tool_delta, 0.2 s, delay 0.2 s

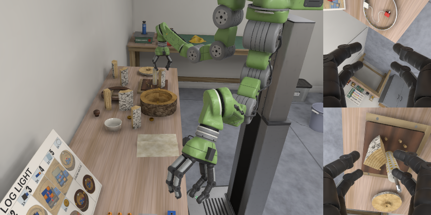R 19 615 1684, 1 100 1, -98 1 -18, 54, tips 18 -36 146, 18 34 147, -18 35 146, -18 -35 146. L 80 527 499, -32 81 -50, 85 47 22, 51, tips 18 33 147, 18 -33 147, -18 -33 147, -18 33 147. Base. Camera 779, 1 48 88, 100 -3 0

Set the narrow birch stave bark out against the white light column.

R505507485498497497503t500499500i500502500m500502500r500498500 L500500500500500500501t500500500i500500500m500500500r500500500 B500500500
